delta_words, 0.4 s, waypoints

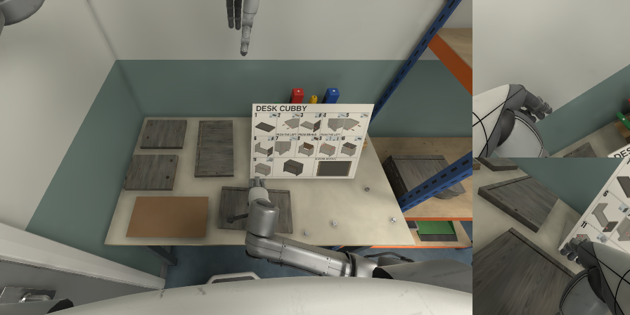R 60 765 294, 0 100 -2, 6 2 100, 104, tips 6 -39 115, 25 142 112, 7 142 112, -12 144 108. L 20 279 548, 0 100 0, 9 0 -100, 104, tips 9 10 133, 25 -112 135, 7 -113 135, -11 -113 131. Base. Head -5 56. Camera 1587, 0 83 56, 100 0 0

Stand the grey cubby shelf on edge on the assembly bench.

R down 15 near 1 cw 1t500499499r500500500 L near 1 tipaway 0
